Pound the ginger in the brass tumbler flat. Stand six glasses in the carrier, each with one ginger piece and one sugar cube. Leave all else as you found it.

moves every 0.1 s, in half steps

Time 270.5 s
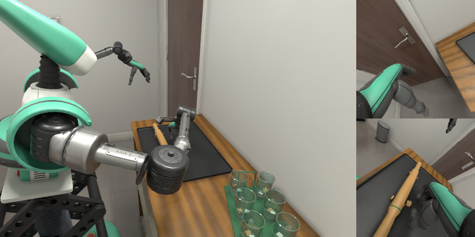C526 R497631460500600500469500595017t517525606i517569608m507544574r490540566l478539560e493584355 L444587558500600500415500447096t515512623i521396625m504393626r487393622l472397603e344567532

R488524503500484500500
R489522505500486500500
R491526504500492500500
R496528502t500502500i500497500
R499522498t500504500i500495500
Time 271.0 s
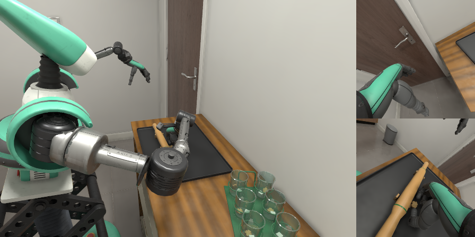C526 R495638461500600500462501592015t517526606i517567608m507544574r490540566l478539560e492587358 L444587558500600500415500447096t515512623i521396625m504393626r487393622l472397603e344567532

R499510498t500504500i501495500
Rt500503500i500495500
Rt500502500i500496500
Rt500502500i500496501
Rt500499499i500499500r500500499l501500499
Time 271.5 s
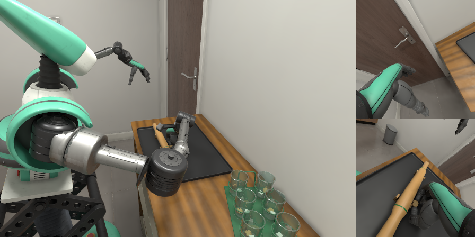C526 R495638461500600500462500592009t517529607i518562608m507544574r490540566l478539560e492587357 L444587558500600500415500447096t515512623i521396625m504393626r487393622l472397603e344567532

Rt500502499i500498499m500500498r500500497l501501498
Rm500500497l501500497
R502500495500500500500t501504499i501496499m500500497r500500497l501500497
R515476475500504500500m500500497r500500497
R532448451500512500500m500500497r500500497l500500498
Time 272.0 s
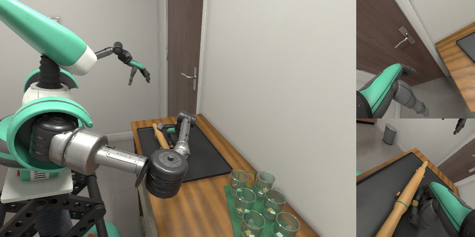C526 R497635457500600500464500593008t518530606i518562607m507544569r490540562l479539556e492587355 L444587558500600500415500447096t515512623i521396625m504393626r487393622l472397603e344567532

R546440431500518500500t500503499m500500497r500500497l500500498
R554456416500520500500m500500497r500500497l500500498e486472427
R560470408500522500500i500495498m500500497l500501498e480472423
R560476408498524501500i500496499m500500497r500501498
R559478407498524501500t499501499i500497499m500500499l500501499
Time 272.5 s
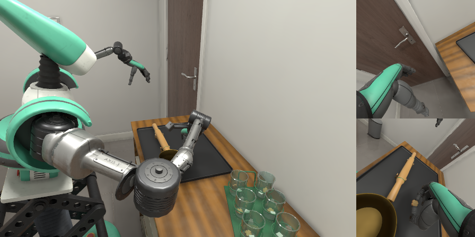C526 R512625435500600500483500599008t518531607i518562608m507544565r490541558l479540553e488580336 L444587558500600500415500447096t515512623i521396625m504393626r487393622l472397603e344567532

R559478407498522501500m500500501r499501500l500501500
R559478407500522500500m500500502r499501502l500500501
R562478408500522500500t500501499m500500502
R562478408500524500500
R560478408498524501500
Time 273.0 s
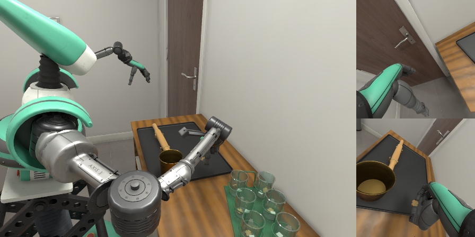C526 R528619410500600500504500600008t518530606i518562608m507544567r490542560l478540554e480576321 L444587558500600500415500447096t515512623i521396625m504393626r487393622l472397603e344567532

R559478407498522501500
R560476408500522500500
R560478408500524500500
R562478408497524499500e484482481
R562478408497522499500
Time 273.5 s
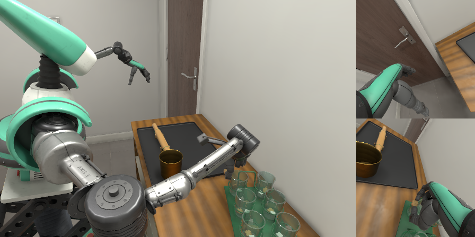C526 R544613386500600500525500597008t518530606i518562608m507544567r490542560l478540554e474573314 L444587558500600500415500447096t515512623i521396625m504393626r487393622l472397603e344567532

R559476407500522500500
R559478407500524500500
R559478407499524498500
R560476408499522498500
R560478408498522501500
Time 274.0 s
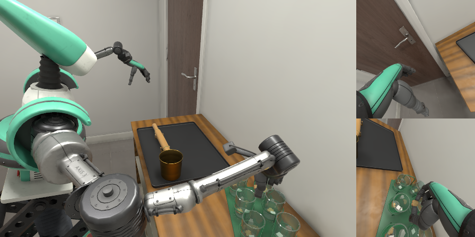C526 R560607361500600501544499590008t518530606i518562608m507544567r490542560l478540554e473571313 L444587558500600500415500447096t515512623i521396625m504393626r487393622l472397603e344567532

R563484409498524501500i501496498l501500501
R561494410499524498500t500502499l501500500
R551524422499520498500i501495498m500500499r500500499
R539554439497514499500i501496499l500500499
R523556464497508499500t500501499i500499499
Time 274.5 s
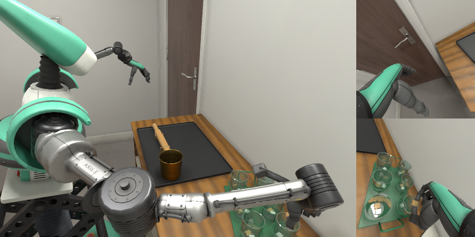C526 R573613341500600500559500581008t518530607i518562608m507544566r490542559l478540554e478572319 L444587558500600500415500447096t515512623i521396625m504393626r487393622l472397603e344567532

R509540487t500499500i500501500m500500501r500500501l500500501
R502520499i500501500r500500501
R498508501500500500500t500497500i500502500
Rt500497500i500502500
Rt499497500i499503500
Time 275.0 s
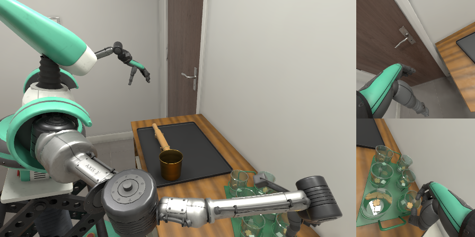C526 R573617340500600500560500580013t518527607i518565608m507544567r490542560l478540555e479574319 L444587558500600500415500447096t515512623i521396625m504393626r487393622l472397603e344567532

Ri499503500m500500503r500500502l500500502
Rm500499505r500498503
R500494500m500500505r500498503e497490499
R493466499r500499503l500500502
R482432495t500498500i500502500m500500502
